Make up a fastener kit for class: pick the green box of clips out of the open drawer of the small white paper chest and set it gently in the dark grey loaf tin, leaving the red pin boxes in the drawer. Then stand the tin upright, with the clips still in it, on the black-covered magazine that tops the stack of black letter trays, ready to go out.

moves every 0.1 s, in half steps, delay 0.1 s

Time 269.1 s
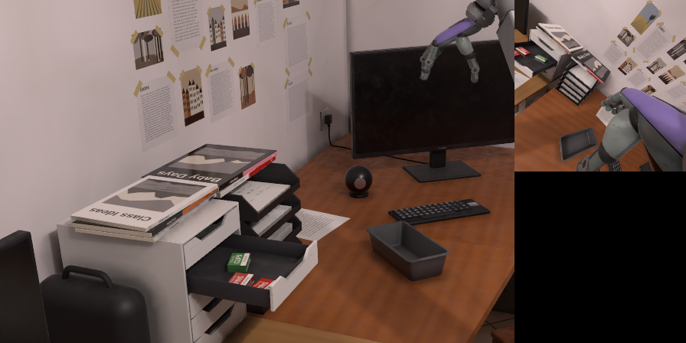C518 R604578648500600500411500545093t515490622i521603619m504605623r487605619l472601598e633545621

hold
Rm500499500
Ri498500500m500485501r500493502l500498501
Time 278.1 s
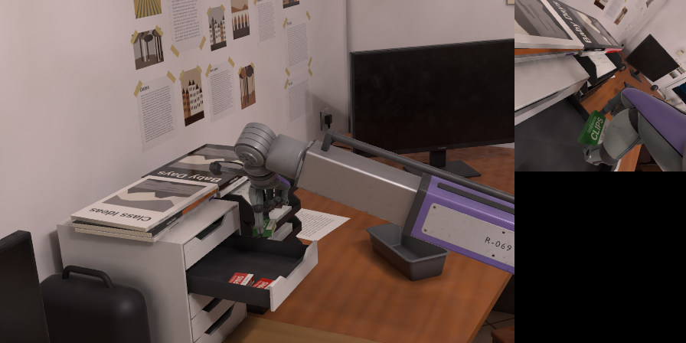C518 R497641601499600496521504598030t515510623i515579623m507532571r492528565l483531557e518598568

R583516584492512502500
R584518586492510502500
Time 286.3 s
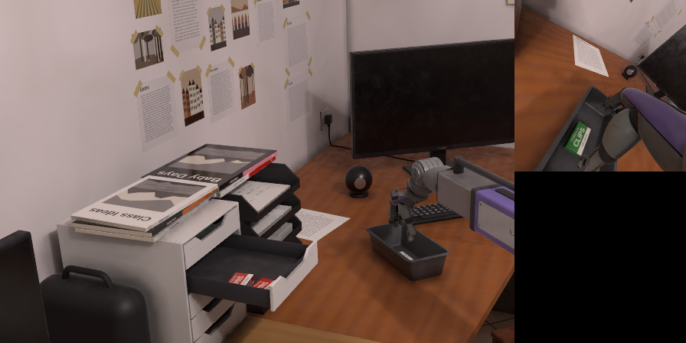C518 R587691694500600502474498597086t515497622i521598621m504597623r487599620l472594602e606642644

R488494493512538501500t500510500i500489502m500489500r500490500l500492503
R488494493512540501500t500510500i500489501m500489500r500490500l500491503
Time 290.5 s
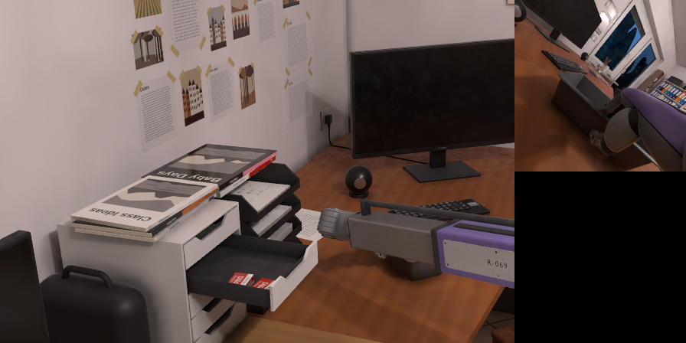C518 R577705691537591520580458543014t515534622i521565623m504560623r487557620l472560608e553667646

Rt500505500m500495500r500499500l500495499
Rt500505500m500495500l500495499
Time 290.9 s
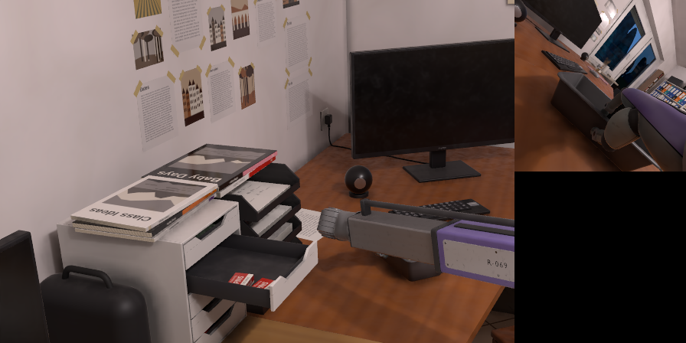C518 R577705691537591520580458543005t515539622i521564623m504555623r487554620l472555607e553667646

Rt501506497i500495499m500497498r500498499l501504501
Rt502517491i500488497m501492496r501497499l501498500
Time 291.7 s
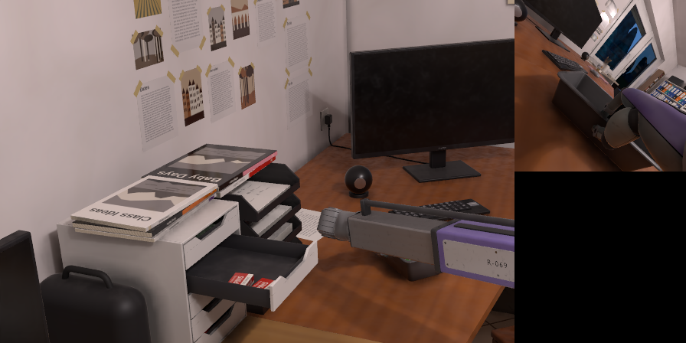C518 R577706691537591520580459543000t516543621i521558622m503553623r488552619l473555607e553667646

Rt504528483l500499500
hold
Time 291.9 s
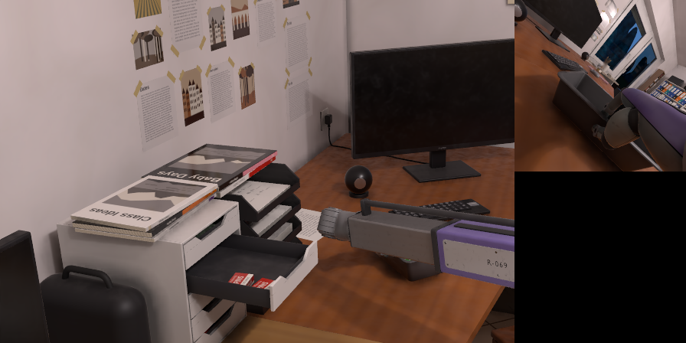C518 R577706691536591520580459543000t516543621i521558622m502553623r488552619l473554607e553667646

R502496499
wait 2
R502474499499500503500
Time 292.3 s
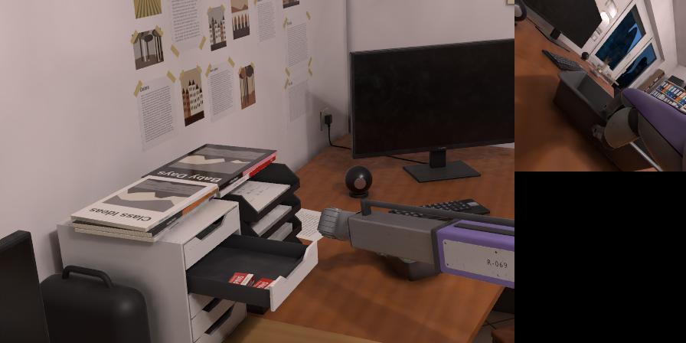C518 R577706691536591520580459543000t516543621i521557622m502553623r488552619l473554607e553667646

R504448498496498506500
R500422491495494507500
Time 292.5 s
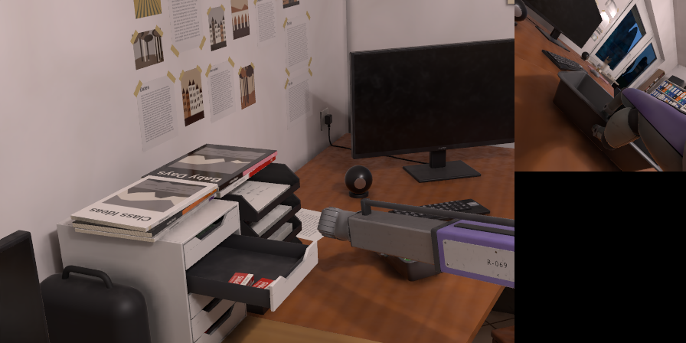C518 R577703691535592519581460543000t516543621i521557622m502553623r488552619l473554607e554663646

R496410482496486506500t502527483m503488493l500499500
R490408471497476504500
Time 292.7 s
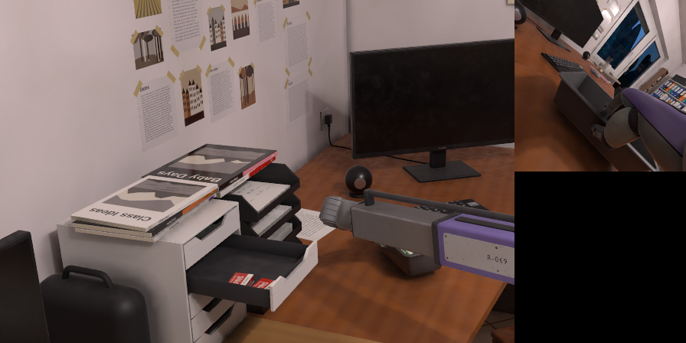C518 R577698691533593518581463545000t518544621i521558622m502553623r488551618l473554607e555659646

R490414465500468500500
R487416460502462499500t499526484m503489494
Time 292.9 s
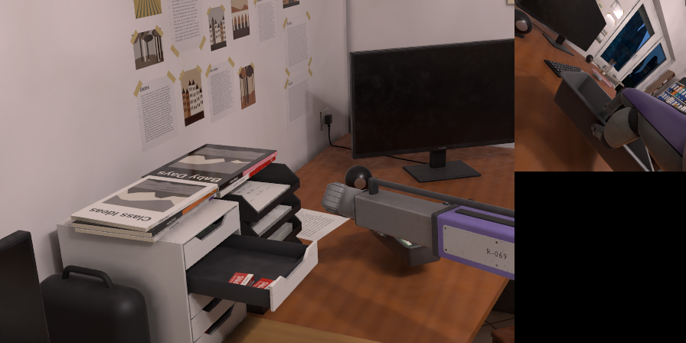C518 R576689688529594519578465552000t518544620i521558622m502552622r488551618l473553607e557650641

R488414457502460499500
R486414453500458500500
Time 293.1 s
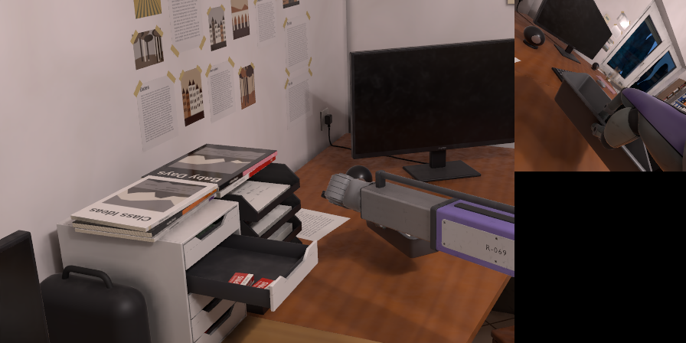C518 R574681685526594523571465561000t518544620i521558622m503552622r488550618l473553607e559643634

R486412453502458499500t498526485m498490495l500501500
R485412456502460499500
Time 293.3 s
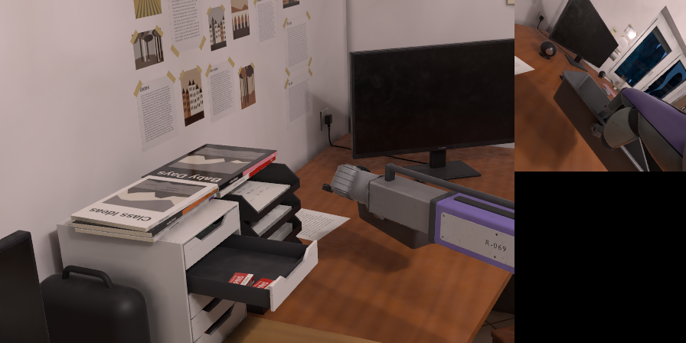C518 R572673680523594526562466571000t519544620i521558622m508553623r488550618l473553607e563636626

R486414458502460499500
R484416459502460499500
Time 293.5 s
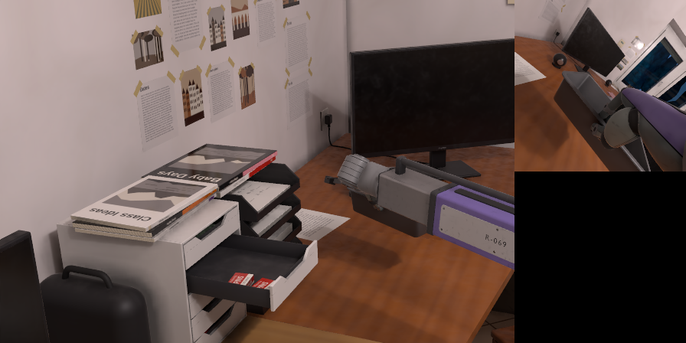C518 R571664676519594529551465579000t518544620i521558622m504553623r488551618l473554607e566629618

R483420460502458499500t498526485m502489494r500498499l500499500
R482424462502458499500
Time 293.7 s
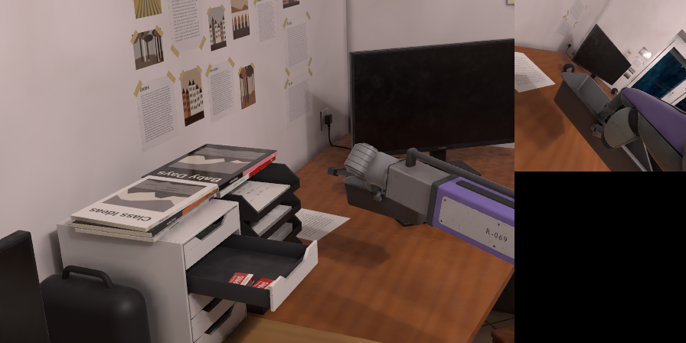C518 R569656672515594532540465585000t518544620i521558622m503552623r488551618l473554607e570623612

R481426465502460499500
R479430466502460499500t497526485m499490495
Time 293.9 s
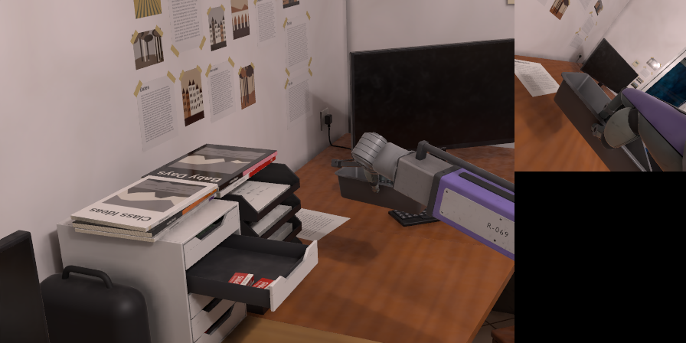C518 R567649669510594533527465590000t518543620i521558622m506553623r488550618l473553607e574617607

R476432469500458500500
R475436472500458500500
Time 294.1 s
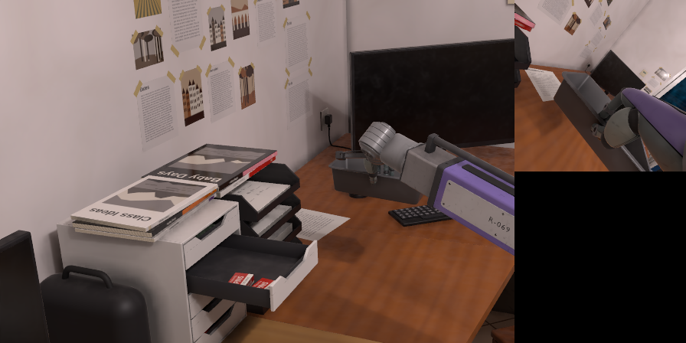C518 R564642665506594535514465593000t518543620i521558622m507553623r488550618l473553607e577611603

R472438474501458502500
R470442475503460501500
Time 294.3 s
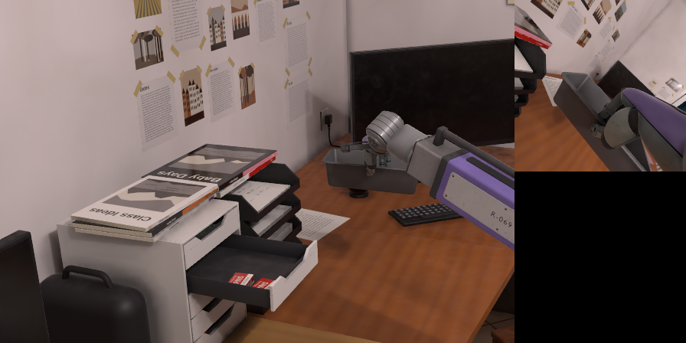C518 R561636662501594535500465594000t518544620i521558622m506553623r488550618l473553607e580606601

R469444477501460502500
R466450481501460502500t496526485m499489494r501498499l500501500
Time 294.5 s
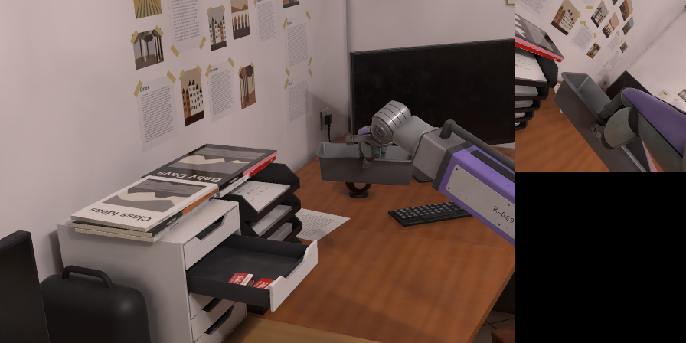C518 R558630660496594535487465593000t518543620i521558622m506553623r488550618l473553607e582602599

R463452484501458502500
R463456487501458502500
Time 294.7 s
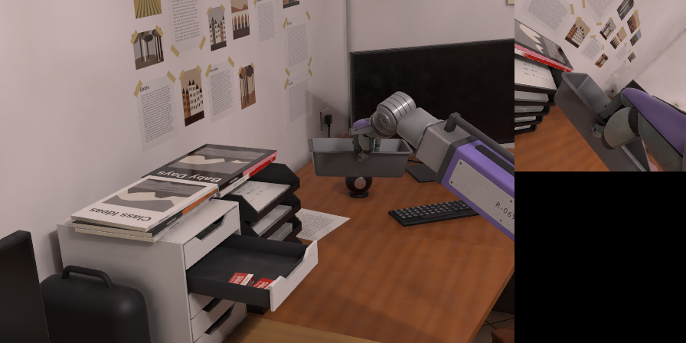C518 R554625658491594534475465590000t517544620i521558622m505553623r488550618l473553607e584598599

R461460488501458502500
R457464490501458502500
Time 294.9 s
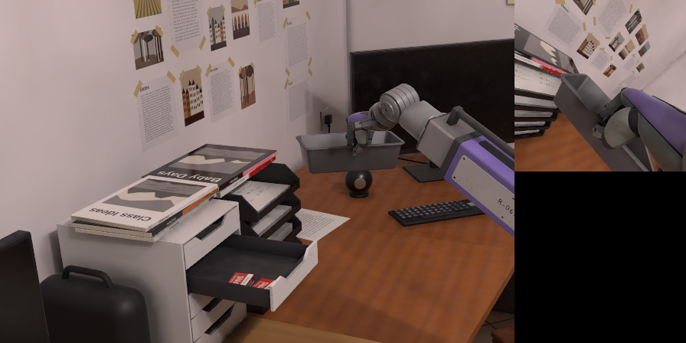C518 R550621656486594532462465586000t516543621i521558622m503552623r488550618l473554607e585595600

R454466493501458502500
R452470497501458502500
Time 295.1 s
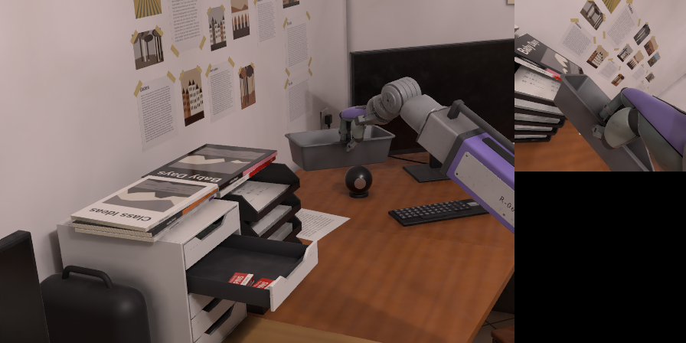C518 R546617655482594530450465579000t516543621i521558622m503552623r488550618l473554607e586592602

R452472497501460502500t496526485i500488496l500499500
R452474497501460502500
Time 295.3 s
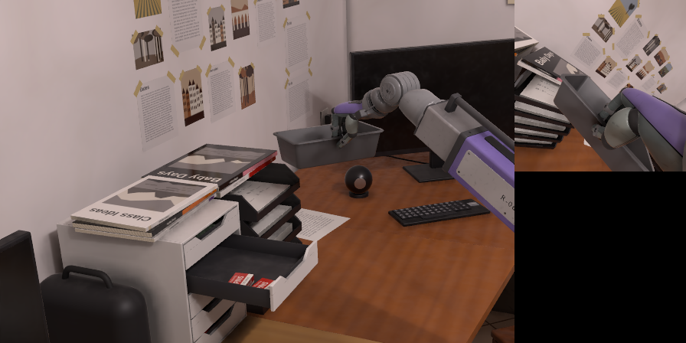C518 R541615655478594527439465571000t516543621i521558622m503552623r488550618l473554607e585589606

R452472497499458503500
R448472499499458503500
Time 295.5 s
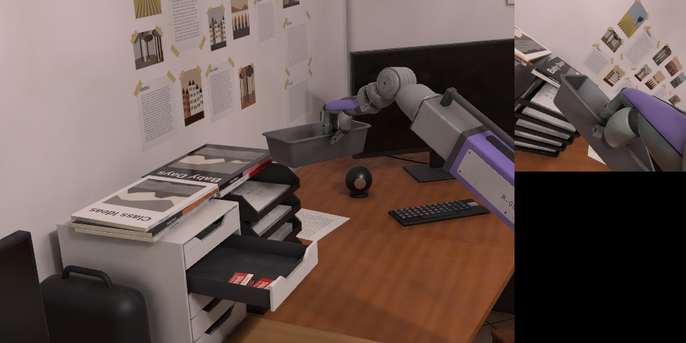C518 R536612654474594524430465562000t516543621i521559622m503552623r488550618l473553607e584587609

R444474503499460503500
R434478510501462502500
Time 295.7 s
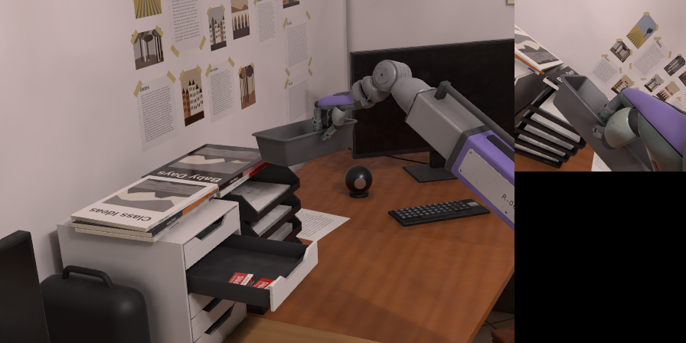C518 R531610654471594520422465551000t516543621i521559622m503553623r488551618l473553607e582584614

R420480519501466502500
R406486530498474501500t496525486m502489494l499501500
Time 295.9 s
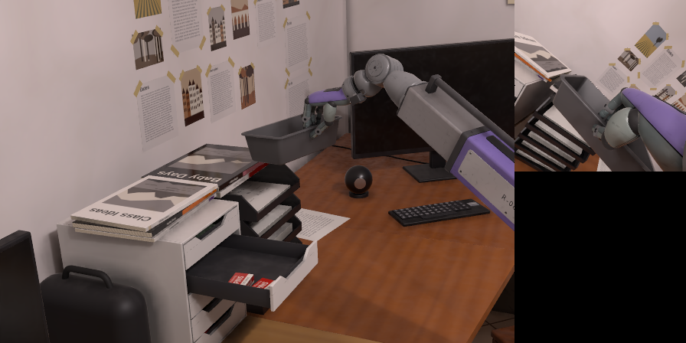C518 R524608654469594516416465541000t516543621i521559622m503553623r488551618l473553607e578582620

R398492541499482503500
R393498550499490503500
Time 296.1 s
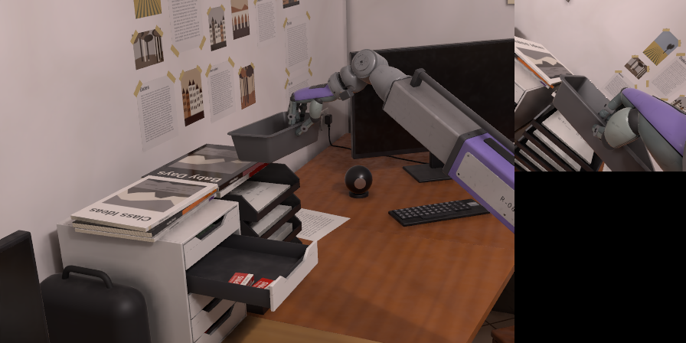C518 R515606657468594512412466532000t516543621i521559622m503553623r488551618l473553607e570580627

R395502554
R398506554
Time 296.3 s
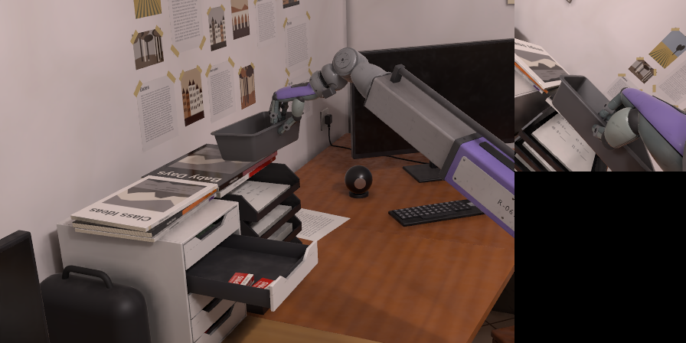C518 R504606662467594511410466528000t516543621i521558622m504553623r488551618l472554607e561579634

R404510549
R418520542r500496498
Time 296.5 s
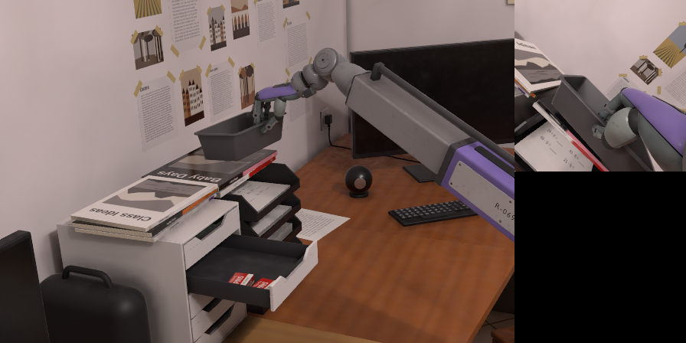C518 R494607667467594510410466528000t516543621i521559622m504553623r488551618l472554607e551579640

R438528532
R460530522
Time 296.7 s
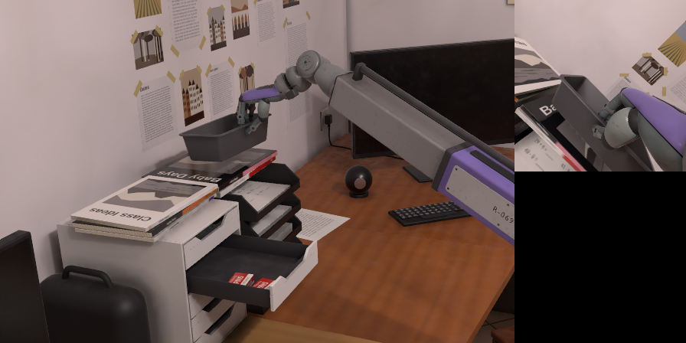C518 R485609672467594510410466528000t516543621i521558622m504553623r488551618l472554607e543580644

R474524515
R490512507
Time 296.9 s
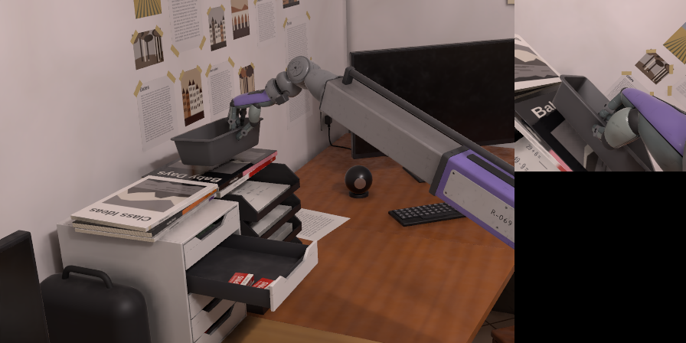C518 R480613674467594510410466528000t516543621i521558622m504553623r488550618l472554607e539583647

R498502501501500502500
R502496499
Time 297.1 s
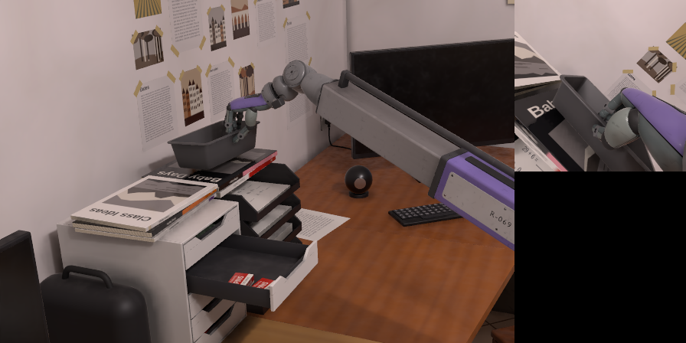C518 R479615675467594510411466528000t516543621i521559622m504553623r488550618l472554607e537585648

R502494499
hold
R502498499502500504500
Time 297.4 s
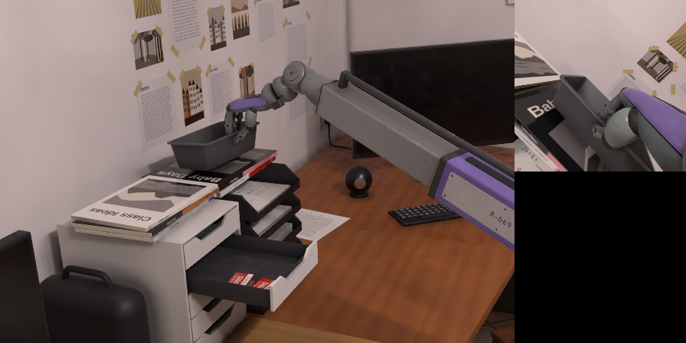C518 R479615675467594510411465528000t516543621i521558622m504553623r488550618l472554607e537585648

R502502499
R504506498
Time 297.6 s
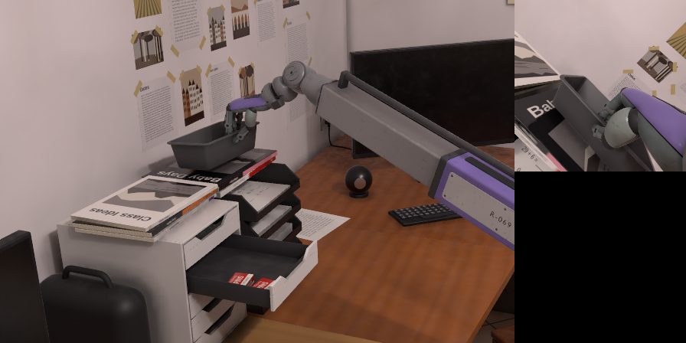C518 R479615675467594510411465528000t516543621i521558622m504553623r488550618l472554607e537585648

R504506498
R504506498
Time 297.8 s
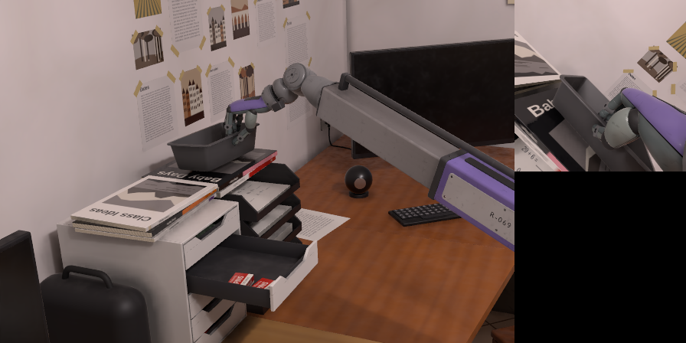C518 R479616675466594511411465528000t516543621i521558622m504553623r488550618l472554607e537587648

R502506499
R502508499t495524486r501495498
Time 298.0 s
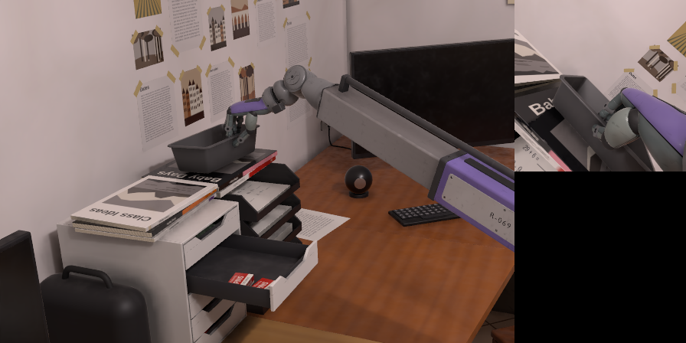C518 R479617675466593511411464528000t516543621i521558622m504553623r488550618l472554607e538588648

R502508499
R504508498
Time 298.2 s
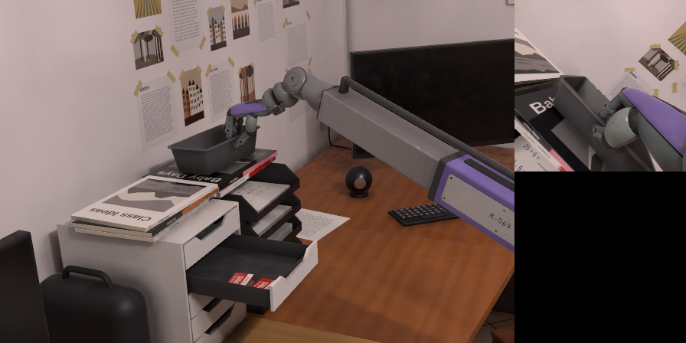C518 R479618675466593511411464528000t515543621i521558622m504553623r488550618l472554607e538589648

R504508498
R502510499
